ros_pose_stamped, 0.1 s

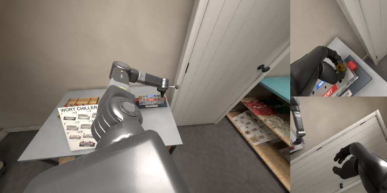R 481 -29 582, 38 55 -74, -9 82 56, 14, tips 15 32 124, 24 61 126, 6 62 125, -10 40 66, -21 39 60. L 411 600 100, -1 0 -100, -51 -86 0, 22, tips 16 -28 124, 25 -65 125, 6 -64 125, -10 -43 56, -22 -41 51. Base. Head 67 44. Camera 25 77 701, 27 66 -70, 92 -39 0
right_pose: {position: {x: 0.4805, y: -0.0291, z: 0.5820}, orientation: {x: 0.015, y: 0.934, z: 0.296, w: 0.201}}
right_gripper: {position: 0.0138}
right_thumb: {thumb_x: 0.0153, thumb_y: 0.0324, thumb_z: 0.1244}
right_index: {index_x: 0.0242, index_y: 0.0609, index_z: 0.1258}
right_middle: {middle_x: 0.0062, middle_y: 0.0615, middle_z: 0.1250}
right_ring: {ring_x: -0.0099, ring_y: 0.0405, ring_z: 0.0659}
right_little: {little_x: -0.0210, little_y: 0.0388, little_z: 0.0598}
left_pose: {position: {x: 0.4107, y: 0.6003, z: 0.1001}, orientation: {x: 0.964, y: -0.265, z: -0.003, w: 0.001}}
left_gripper: {position: 0.0215}
left_thumb: {thumb_x: 0.0161, thumb_y: -0.0279, thumb_z: 0.1240}
left_index: {index_x: 0.0247, index_y: -0.0647, index_z: 0.1254}
left_middle: {middle_x: 0.0063, middle_y: -0.0641, middle_z: 0.1252}
left_ring: {ring_x: -0.0103, ring_y: -0.0429, ring_z: 0.0562}
left_little: {little_x: -0.0219, little_y: -0.0414, little_z: 0.0512}
base: {forward: 0.0000, left: 0.0000, turn_left: 0.000}
head: {pan: 1.172, tilt: 0.774}

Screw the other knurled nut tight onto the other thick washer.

right_pose: {position: {x: 0.4804, y: -0.0292, z: 0.5821}, orientation: {x: 0.016, y: 0.934, z: 0.296, w: 0.201}}
right_thumb: {thumb_x: 0.0153, thumb_y: 0.0325, thumb_z: 0.1244}
right_ring: {ring_x: -0.0100, ring_y: 0.0407, ring_z: 0.0661}
right_little: {little_x: -0.0207, little_y: 0.0388, little_z: 0.0598}
left_pose: {position: {x: 0.4112, y: 0.6003, z: 0.0979}, orientation: {x: 0.964, y: -0.265, z: -0.003, w: 0.001}}
left_gripper: {position: 0.0069}
left_thumb: {thumb_x: 0.0174, thumb_y: -0.0463, thumb_z: 0.1182}
left_index: {index_x: 0.0229, index_y: -0.0558, index_z: 0.1226}
left_middle: {middle_x: 0.0059, middle_y: -0.0553, middle_z: 0.1222}
left_ring: {ring_x: -0.0106, ring_y: -0.0424, ring_z: 0.0556}
left_little: {little_x: -0.0213, little_y: -0.0409, little_z: 0.0516}
base: {forward: 0.0000, left: 0.0001, turn_left: 0.000}
